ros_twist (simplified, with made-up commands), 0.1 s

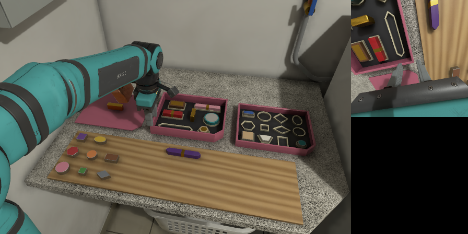R 561 -109 70, 0 0 -100, -99 10 0, 36. Camera -86 -274 678, 73 10 -68, 11 -99 -2

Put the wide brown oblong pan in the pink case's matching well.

twist: {linear: {x: -0.168, y: 0.129, z: -0.006}, angular: {x: 0.00, y: 0.00, z: 0.00}}
gripper: {position: 0.036}
